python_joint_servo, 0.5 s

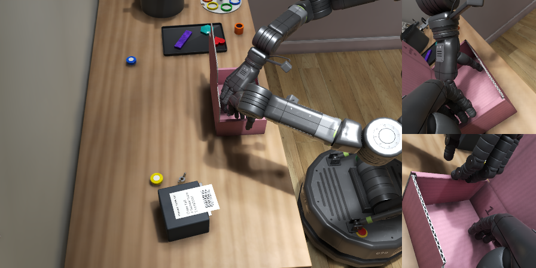R joints 63 21 -64 79 50 -60 14, 587 -27 816, 2 1 -100, 79 61 2, 92, tips 15 -7 124, 21 101 125, 4 100 125, -12 101 121, -27 98 106. L joints 79 24 -68 56 102 -77 -63, 588 103 885, 0 0 -100, -1 100 0, 25, tips 15 -26 124, 21 -66 125, 4 -66 125, -13 -68 122, -28 -69 110. Torso joints 258. Base. Camera 783 905 1836, -5 -62 -78, -100 7 0
right.servo_j([1.097, 0.365, -1.108, 1.385, 0.871, -1.043, 0.244])
right.gripper.move(0.092)
right.move_thumb(0.015, -0.007, 0.124)
right.move_index(0.021, 0.101, 0.125)
right.move_middle(0.004, 0.100, 0.125)
right.move_ring(-0.012, 0.101, 0.121)
right.move_little(-0.027, 0.098, 0.106)
left.servo_j([1.372, 0.413, -1.186, 0.978, 1.783, -1.337, -1.102])
left.gripper.move(0.025)
left.move_thumb(0.015, -0.026, 0.124)
left.move_index(0.021, -0.066, 0.125)
left.move_middle(0.004, -0.066, 0.125)
left.move_ring(-0.013, -0.068, 0.122)
left.move_little(-0.028, -0.069, 0.110)
torso.move(0.258)
base.move(0.000, 0.000, 0.000)

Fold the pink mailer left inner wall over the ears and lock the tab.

right.servo_j([1.088, 0.356, -1.118, 1.358, 0.877, -1.040, 0.232])
right.move_thumb(0.016, -0.004, 0.125)
right.move_index(0.021, 0.100, 0.125)
right.move_middle(0.004, 0.106, 0.126)
right.move_little(-0.028, 0.100, 0.105)
left.servo_j([1.351, 0.401, -1.188, 0.953, 1.772, -1.323, -1.125])
left.gripper.move(0.027)
left.move_index(0.021, -0.068, 0.126)
left.move_middle(0.004, -0.068, 0.125)
torso.move(0.257)
